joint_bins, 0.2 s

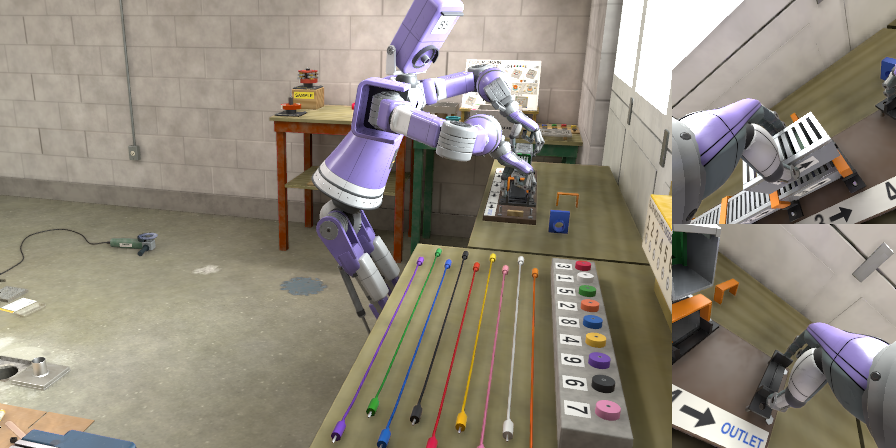R joints 104 46 -92 130 43 -85 87, 453 -99 970, 0 0 -100, 100 1 0, 42, tips 15 9 124, 16 87 125, 6 44 68, -10 41 61. L joints 127 49 -97 130 62 -82 85, 460 116 1061, 0 0 -100, -100 -1 0, 48, tips 15 -14 125, 24 -77 125, 6 -77 125, -10 -43 56. Torso joints 454. Base. Camera 477 -2107 1499, -27 91 -31, 96 29 0

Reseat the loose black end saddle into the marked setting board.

128 123 129 127 128 125 130 71 128 128 128 128 128 128 128 128 127 128 128 127 128 128 128 128 128 128 128 88 128 128 128 128 128 128 128 128 128 128 128 128 128 128 128 128
